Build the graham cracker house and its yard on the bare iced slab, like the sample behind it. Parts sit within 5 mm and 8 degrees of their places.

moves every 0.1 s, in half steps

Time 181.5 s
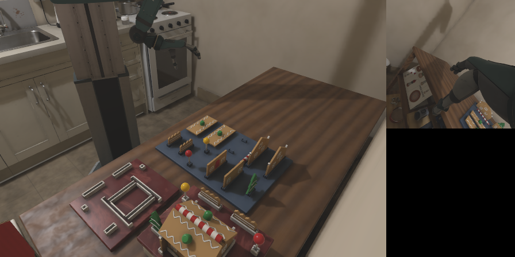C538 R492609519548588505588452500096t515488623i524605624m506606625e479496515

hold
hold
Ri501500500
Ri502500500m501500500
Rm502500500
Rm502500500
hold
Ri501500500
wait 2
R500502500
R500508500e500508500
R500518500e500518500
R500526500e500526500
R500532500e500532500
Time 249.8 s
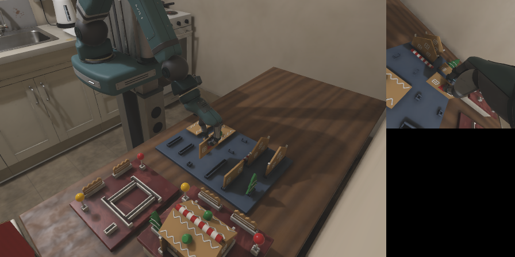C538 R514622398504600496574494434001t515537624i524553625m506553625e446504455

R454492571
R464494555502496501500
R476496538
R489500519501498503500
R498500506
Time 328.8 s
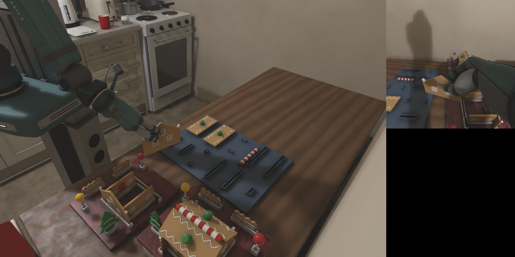C538 R475603380558577525548492413001t515539624i524554626m506555625e387491408

B476502429
B477502429
B479501435
B481501444
B484501452
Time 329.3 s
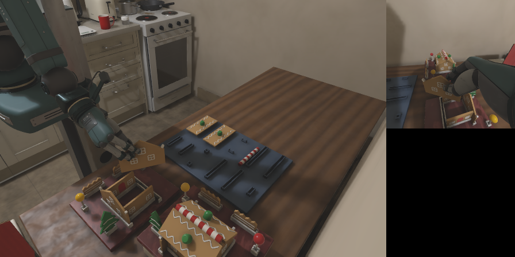C538 R463604364563577510525492404001t515539624i524554626m506555625e385491412

B488501464
B493500478
R500498500
B496500499
R500500500 B490500501
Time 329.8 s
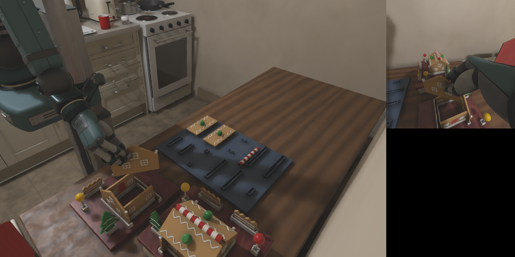C538 R461603361563577507520492402001t515539624i524554626m506555625e385491414

B483500500
B477500501
B471500501
B465500501
B459500501
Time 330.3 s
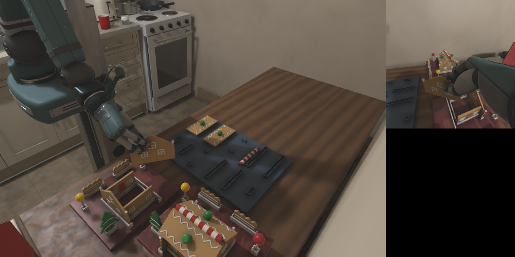C538 R472603372563577507520492402001t515539624i524554626m506555625e395491424

B454500501
B449500501
B445500501
B441500501
B437500501
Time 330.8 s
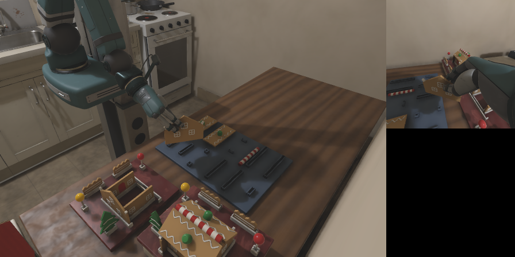C538 R492603395563577507521492402001t515539624i524554626m506555625e414491445

B434500501
B432500501
B430500500
B429500500
B428500501
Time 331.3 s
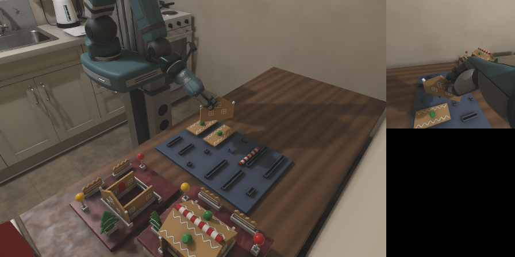C538 R519603424563577507521492403001t515539624i524554626m506555625e440491473

B428500501
B429500501
B431500501
B433500501
B435500500
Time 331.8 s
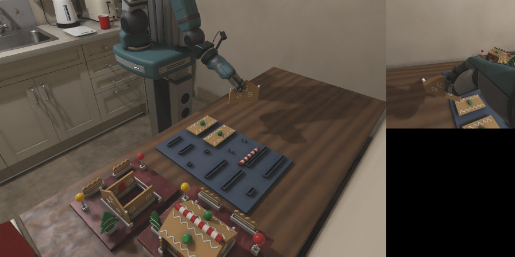C538 R542603450563577507521492403001t515539624i524554626m506555625e466491502

B437500500
B441500501
B445500501
B450500500
B455500500
